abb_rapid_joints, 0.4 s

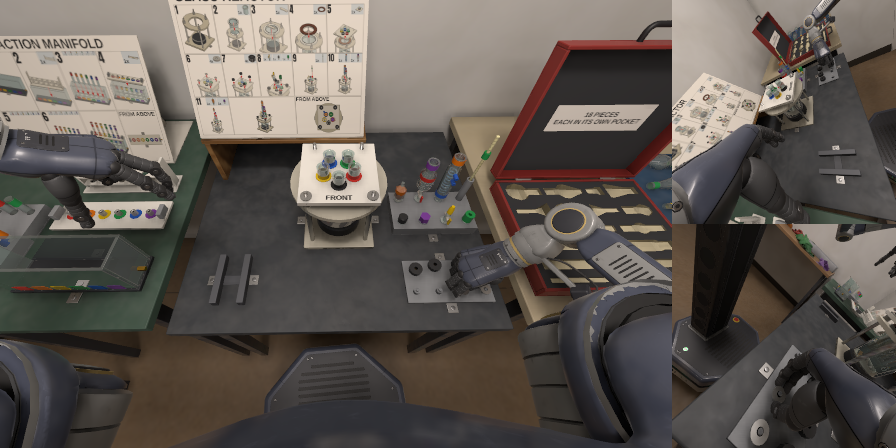R joints 100 72 -109 105 105 -78 -95, 272 -311 -8, 0 0 -100, -10 99 0, 18, tips 15 28 125, 24 63 125, 6 59 126, -10 40 66, -21 39 59. L joints 80 77 -54 105 111 -99 -35, 368 295 244, 0 -1 -100, -43 90 -1, 96, tips 15 11 123, 24 -105 124, 6 -105 125, -10 -40 66, -22 -39 59. Torso joints 497. Base. Camera 101 -6 569, 54 -5 -84, -8 -100 0
T_ROB_R: MoveAbsJ [100.4,72.2,-108.5,104.6,105.5,-77.8,-94.8], vmax, fine, tool0;
T_ROB_R: g_MoveTo 17.9;
T_ROB_R: Set_thumb [15.0,28.2,124.5];
T_ROB_R: Set_index [23.9,62.8,125.4];
T_ROB_R: Set_middle [6.4,59.4,126.2];
T_ROB_R: Set_ring [-9.8,39.9,65.8];
T_ROB_R: Set_little [-21.1,38.7,59.3];
T_ROB_L: MoveAbsJ [80.2,77.3,-53.5,104.7,111.2,-98.9,-34.7], vmax, fine, tool0;
T_ROB_L: g_MoveTo 96.0;
T_ROB_L: Set_thumb [15.1,11.3,123.3];
T_ROB_L: Set_index [23.7,-105.1,124.4];
T_ROB_L: Set_middle [6.0,-105.1,125.5];
T_ROB_L: Set_ring [-9.7,-39.8,65.7];
T_ROB_L: Set_little [-21.6,-39.2,59.3];
Set_torso [496.8];
Set_base [0.0,0.0,0.0];

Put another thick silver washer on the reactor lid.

T_ROB_R: MoveAbsJ [99.9,74.3,-106.7,106.0,107.7,-78.5,-93.3], vmax, fine, tool0;
T_ROB_R: g_MoveTo 1.0;
T_ROB_R: Set_thumb [15.8,36.3,122.3];
T_ROB_R: Set_index [23.6,58.4,124.2];
T_ROB_R: Set_middle [6.1,56.8,123.5];
T_ROB_R: Set_ring [-9.8,39.9,60.6];
T_ROB_R: Set_little [-21.1,38.7,56.3];
T_ROB_L: MoveAbsJ [80.3,77.0,-53.8,104.8,111.0,-98.8,-34.9], vmax, fine, tool0;
T_ROB_L: Set_thumb [14.7,11.3,123.4];
T_ROB_L: Set_index [23.6,-105.2,125.0];
T_ROB_L: Set_middle [6.4,-105.1,125.4];
T_ROB_L: Set_ring [-9.9,-40.0,65.0];
T_ROB_L: Set_little [-21.2,-39.0,59.3];
Set_torso [498.7];
